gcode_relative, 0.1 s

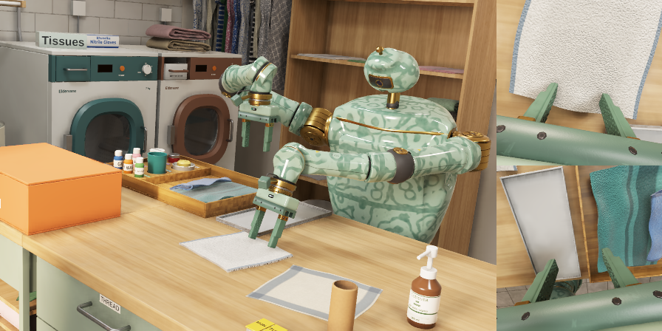R 410 -298 196, 0 0 -100, -13 -99 0, 66. L 655 -123 19, 34 -12 -93, -34 -94 0, 63. Base. Camera 1981 562 545, -85 -48 -22, -50 86 8

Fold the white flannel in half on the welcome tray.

T2 G91 G1 X0.0 Y0.0 Z0.0 A0.0 B0.0 C0.0 S60.4
